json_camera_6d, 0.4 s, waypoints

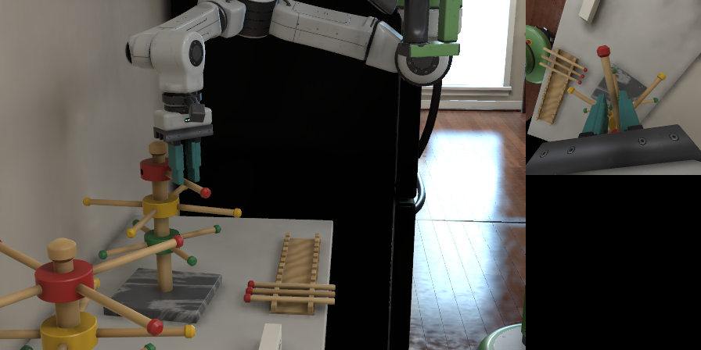R -141 1 1370, 2 96 27, -83 17 -53, 22. Base. Camera 671, -1 -96 -28
{"arm": {"position": [-0.141, 0.001, 1.370], "rotation": [0.551, 0.215, -0.806, -0.834, 0.165, -0.526], "gripper": 0.022}, "base": [0.000, 0.000, 0.000]}

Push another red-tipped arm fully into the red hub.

{"arm": {"position": [-0.126, -0.025, 1.370], "rotation": [0.444, 0.230, -0.866, -0.896, 0.125, -0.426], "gripper": 0.022}, "base": [0.000, 0.000, -0.001]}
